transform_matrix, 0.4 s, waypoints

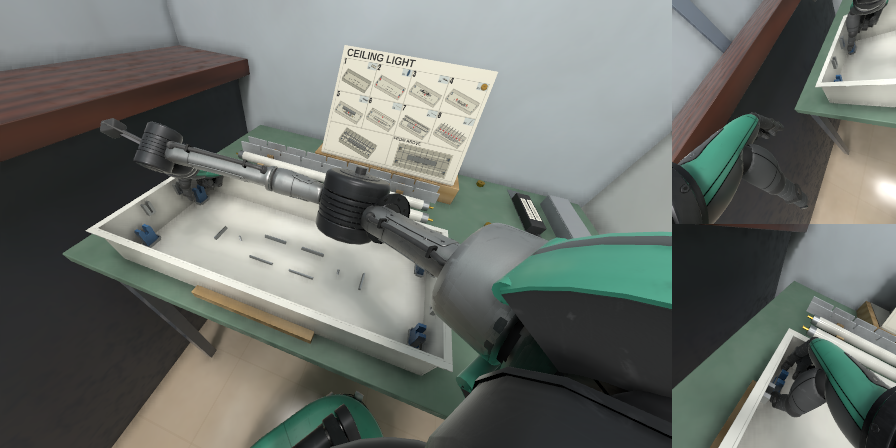R 714 -13 42, 22 22 -95, 71 -71 0, 21, tips 15 21 124, 15 72 125, 6 43 73, -10 41 63, -22 39 56. L 461 285 141, 0 0 -100, -100 0 0, 96, tips 15 12 123, 21 -106 124, 4 -106 125, -13 -107 122, -28 -104 102. Base. Head -32 37. Camera 151 -45 427, 56 -42 -72, -52 -85 9
right matrix: 0.672 0.706 0.222 0.714 0.671 -0.708 0.221 -0.013 0.313 0.000 -0.950 0.042; gripper: 0.021; thumb: 0.015 0.021 0.124; index: 0.015 0.072 0.125; middle: 0.006 0.043 0.073; ring: -0.010 0.041 0.063; little: -0.022 0.039 0.056
left matrix: 0.001 -1.000 -0.001 0.461 -1.000 -0.001 0.000 0.285 0.000 0.001 -1.000 0.141; gripper: 0.096; thumb: 0.015 0.012 0.123; index: 0.021 -0.106 0.124; middle: 0.004 -0.106 0.125; ring: -0.013 -0.107 0.122; little: -0.028 -0.104 0.102
base: 0.000 0.000 0.000
head: -0.553 0.647

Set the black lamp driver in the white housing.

right matrix: 0.673 0.706 0.221 0.691 0.671 -0.708 0.221 -0.028 0.313 -0.001 -0.950 0.121; index: 0.015 0.073 0.125; middle: 0.006 0.044 0.074; ring: -0.010 0.040 0.066; little: -0.021 0.039 0.059
head: -0.551 0.648
